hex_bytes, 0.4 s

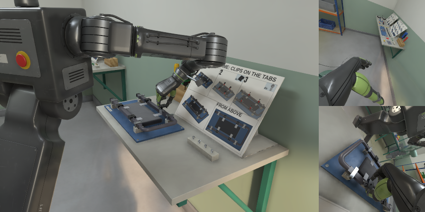R 17 394 985, -16 94 31, -87 1 -49, 12, tips 15 27 124, 15 64 125, 7 45 63, -10 42 56, -22 42 51. L -706 99 1176, 68 65 36, 64 -27 -72, 96, tips 15 12 123, 21 -106 124, 4 -106 125, -13 -107 122, -28 -104 102. Base. Camera 467, 0 37 93, 100 0 0

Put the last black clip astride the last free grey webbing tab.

82C8248667D97ED80CFFF800800800800800800800800800800800800800800800800800800800800800000800800800800800800800800800800800800800800800800800800
